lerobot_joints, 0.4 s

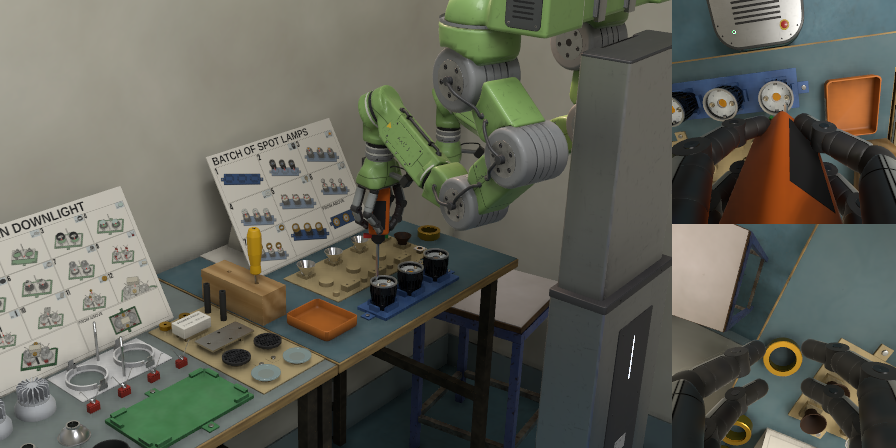R joints 14 -19 67 54 134 128 1, 471 -294 116, 0 0 -100, -50 87 0, 28, tips 18 -22 147, 18 22 146, -18 22 146, -18 -22 146. L joints -16 -53 86 82 62 -149 -22, 355 114 205, 3 -2 -100, 15 99 -2, 17, tips 21 15 144, 18 -19 145, -18 -17 145, -18 17 145. Torso joints 796. Base. Camera -807 1560 995, 61 -69 -39, -75 -66 0
{"right_j1.pos": 13.8, "right_j2.pos": -18.6, "right_j3.pos": 67.0, "right_j4.pos": 53.8, "right_j5.pos": 134.2, "right_j6.pos": 128.0, "right_j7.pos": 0.7, "right_grip.pos": 22, "right_thumb_x.pos": 18.4, "right_thumb_y.pos": -22.0, "right_thumb_z.pos": 146.6, "right_index_x.pos": 18.4, "right_index_y.pos": 21.9, "right_index_z.pos": 146.2, "right_middle_x.pos": -18.4, "right_middle_y.pos": 22.0, "right_middle_z.pos": 146.2, "right_ring_x.pos": -18.4, "right_ring_y.pos": -22.1, "right_ring_z.pos": 146.2, "left_j1.pos": -16.1, "left_j2.pos": -53.5, "left_j3.pos": 86.1, "left_j4.pos": 82.3, "left_j5.pos": 61.8, "left_j6.pos": -148.7, "left_j7.pos": -21.6, "left_grip.pos": 14, "left_thumb_x.pos": 21.3, "left_thumb_y.pos": 14.8, "left_thumb_z.pos": 144.4, "left_index_x.pos": 18.4, "left_index_y.pos": -18.6, "left_index_z.pos": 145.3, "left_middle_x.pos": -18.4, "left_middle_y.pos": -16.5, "left_middle_z.pos": 145.3, "left_ring_x.pos": -18.4, "left_ring_y.pos": 16.8, "left_ring_z.pos": 145.1, "t1.pos": 796.4, "forward.pos": 0.0, "left.pos": 0.0, "turn_left.pos": 0.0}

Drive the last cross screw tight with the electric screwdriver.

{"right_j1.pos": 13.8, "right_j2.pos": -18.6, "right_j3.pos": 67.0, "right_j4.pos": 53.9, "right_j5.pos": 134.2, "right_j6.pos": 128.0, "right_j7.pos": 0.7, "right_grip.pos": 22, "right_thumb_x.pos": 18.4, "right_thumb_y.pos": -22.2, "right_thumb_z.pos": 146.5, "right_index_x.pos": 18.4, "right_index_y.pos": 22.3, "right_index_z.pos": 146.3, "right_middle_x.pos": -18.4, "right_middle_y.pos": 22.4, "right_middle_z.pos": 146.3, "right_ring_x.pos": -18.4, "right_ring_y.pos": -22.4, "right_ring_z.pos": 146.3, "left_j1.pos": -16.3, "left_j2.pos": -53.8, "left_j3.pos": 84.2, "left_j4.pos": 84.0, "left_j5.pos": 60.7, "left_j6.pos": -147.5, "left_j7.pos": -22.4, "left_grip.pos": 2, "left_thumb_x.pos": 18.1, "left_thumb_y.pos": -18.1, "left_thumb_z.pos": 124.1, "left_index_x.pos": 20.4, "left_index_y.pos": 28.8, "left_index_z.pos": 112.4, "left_middle_x.pos": -18.4, "left_middle_y.pos": 27.8, "left_middle_z.pos": 113.0, "left_ring_x.pos": -18.4, "left_ring_y.pos": -28.9, "left_ring_z.pos": 112.2, "t1.pos": 796.5, "forward.pos": 0.0, "left.pos": 0.0, "turn_left.pos": 0.0}
